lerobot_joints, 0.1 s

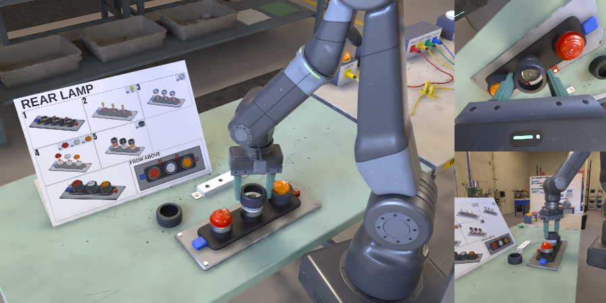R joints -44 25 119 -1 36 -120, 326 168 952, 0 0 -100, 27 96 0, 60. Torso joints 504. Base. Camera -429 561 1700, 74 -32 -60, -38 -92 2
{"j1.pos": -44.4, "j2.pos": 24.9, "j3.pos": 119.2, "j4.pos": -0.6, "j5.pos": 35.8, "j6.pos": -119.5, "grip.pos": 54, "t1.pos": 504.2, "forward.pos": 0.0, "left.pos": 0.0, "turn_left.pos": 0.0}

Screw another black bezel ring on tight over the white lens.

{"j1.pos": -44.5, "j2.pos": 27.2, "j3.pos": 119.9, "j4.pos": -0.6, "j5.pos": 32.8, "j6.pos": -119.3, "grip.pos": 50, "t1.pos": 504.2, "forward.pos": 0.0, "left.pos": 0.0, "turn_left.pos": 0.0}
